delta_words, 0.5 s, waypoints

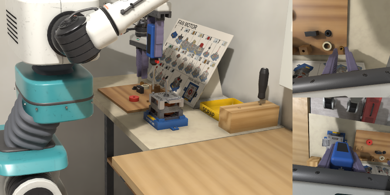R 35 335 1494, 0 100 0, -41 0 91, 42. L -6 522 1880, 0 100 0, -57 0 82, 23. Base. Camera 575, 1 31 95, 100 -2 0

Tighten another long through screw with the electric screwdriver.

R down 18 tipaway 0 close 14 L right 0 B500500500
